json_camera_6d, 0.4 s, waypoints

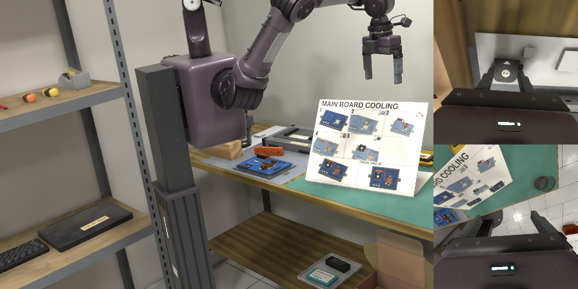R 485 -196 1408, 15 94 31, 40 23 -89, 110. L 127 -9 2204, 15 94 31, 77 -31 56, 51. Base. Camera 717, -15 -94 -31
{"right": {"position": [0.485, -0.196, 1.408], "rotation": [0.903, -0.258, 0.343, 0.402, 0.227, -0.887], "gripper": 0.110}, "left": {"position": [0.127, -0.009, 2.204], "rotation": [-0.621, -0.153, 0.769, 0.769, -0.310, 0.559], "gripper": 0.051}, "base": [0.000, 0.000, 0.000]}

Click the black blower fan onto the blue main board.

{"right": {"position": [0.485, -0.196, 1.407], "rotation": [0.903, -0.259, 0.343, 0.402, 0.228, -0.887], "gripper": 0.110}, "left": {"position": [0.126, -0.028, 2.196], "rotation": [-0.611, -0.159, 0.776, 0.777, -0.311, 0.548], "gripper": 0.047}, "base": [0.001, 0.000, 0.000]}
